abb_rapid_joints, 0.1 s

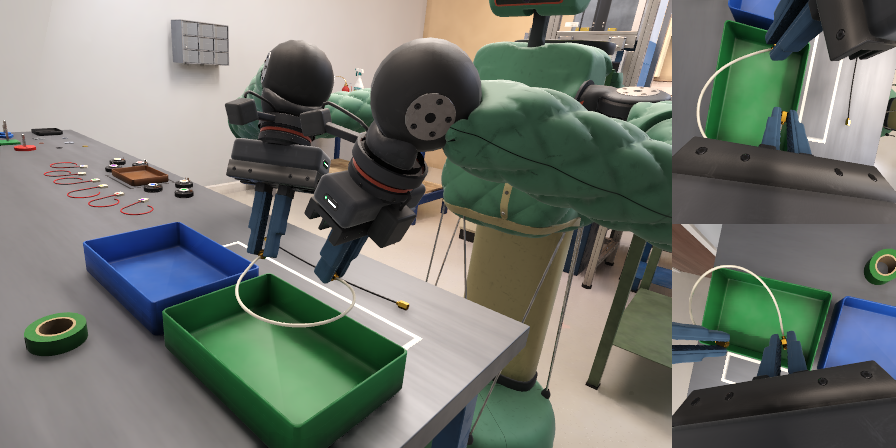R joints 81 19 -70 86 -116 84 35, 931 69 124, 39 20 -90, 45 -89 0, 10. L joints 77 37 -62 83 -85 90 -45, 907 158 123, -1 -43 -90, -100 1 1, 10. Torso joints 561. Camera 1227 453 329, -69 -64 -34, -69 72 7
T_ROB_R: MoveAbsJ [81.0,19.3,-70.2,85.5,-115.6,84.5,35.3], vmax, fine, tool0;
T_ROB_R: g_MoveTo 10.0;
T_ROB_L: MoveAbsJ [77.1,36.7,-62.5,83.4,-84.6,90.2,-45.5], vmax, fine, tool0;
T_ROB_L: g_MoveTo 10.0;
Set_torso [561.0];

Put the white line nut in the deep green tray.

T_ROB_R: MoveAbsJ [81.2,18.9,-70.2,84.4,-115.9,83.8,34.6], vmax, fine, tool0;
T_ROB_R: g_MoveTo 0.0;
T_ROB_L: MoveAbsJ [77.4,36.2,-62.6,82.1,-84.8,90.2,-47.0], vmax, fine, tool0;
T_ROB_L: g_MoveTo 0.0;
